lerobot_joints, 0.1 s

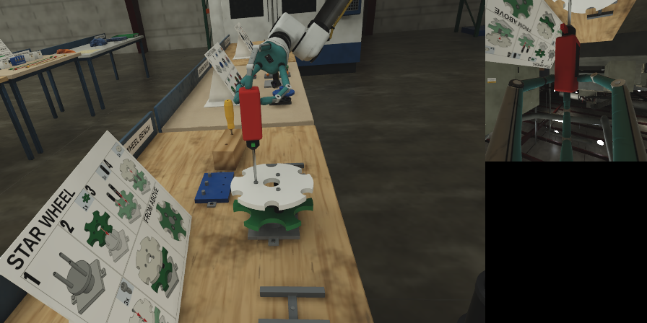R joints -51 122 15 114 36 40 -22, 540 -113 329, 23 93 -28, -82 34 45, 39, tips 0 -30 202, 27 17 198, -13 10 195. Torso joints 477. Base. Camera 428 548 515, 18 -87 -45, -98 -16 -9
{"j1.pos": -50.7, "j2.pos": 122.4, "j3.pos": 15.3, "j4.pos": 114.0, "j5.pos": 35.9, "j6.pos": 40.3, "j7.pos": -21.6, "grip.pos": 22, "thumb_x.pos": 0.0, "thumb_y.pos": -29.6, "thumb_z.pos": 201.9, "index_x.pos": 26.8, "index_y.pos": 16.7, "index_z.pos": 197.7, "middle_x.pos": -12.9, "middle_y.pos": 9.6, "middle_z.pos": 195.0, "t1.pos": 476.5, "forward.pos": 0.0, "left.pos": 0.0, "turn_left.pos": 0.0}

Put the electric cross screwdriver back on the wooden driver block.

{"j1.pos": -56.7, "j2.pos": 132.7, "j3.pos": 15.9, "j4.pos": 98.3, "j5.pos": 29.6, "j6.pos": 61.2, "j7.pos": -17.5, "grip.pos": 13, "thumb_x.pos": 0.0, "thumb_y.pos": -16.3, "thumb_z.pos": 198.6, "index_x.pos": 7.1, "index_y.pos": 6.4, "index_z.pos": 192.7, "middle_x.pos": -5.3, "middle_y.pos": 5.5, "middle_z.pos": 191.8, "t1.pos": 476.6, "forward.pos": -0.5, "left.pos": -0.1, "turn_left.pos": -0.1}
